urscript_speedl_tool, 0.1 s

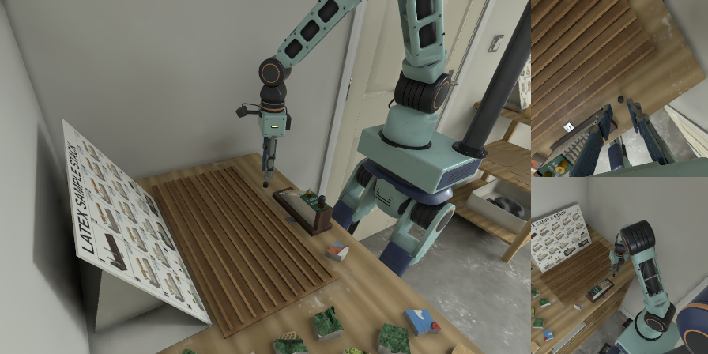R 38 463 759, 0 100 0, -16 1 99, 33. Base. Camera 533, 4 55 84, 100 -7 0

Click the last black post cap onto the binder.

speedl(in_tool([0.002, 0.005, 0.054, -0.04, 0.06, -0.08]), a=5)
rq_move(193)
set_base([0.000, 0.000, 0.00])
